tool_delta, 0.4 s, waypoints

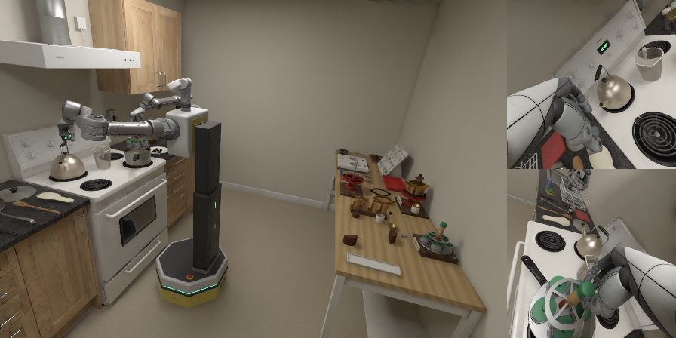R -836 545 2005, 0 100 0, -81 0 -58, 21, tips 15 29 134, 27 68 135, 7 65 135, -11 46 60. L -1033 531 1533, 0 100 0, 84 0 -55, 17, tips 16 -28 122, 18 -74 124, 7 -47 80, -11 -44 71. Base. Camera 1772, 3 37 93, 100 -9 0

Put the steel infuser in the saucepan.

R500500498500500500485t494532489i495481492m499486493r500500500 L500500500500500499500t500499501i500500500m500500499r500500500 B509500500
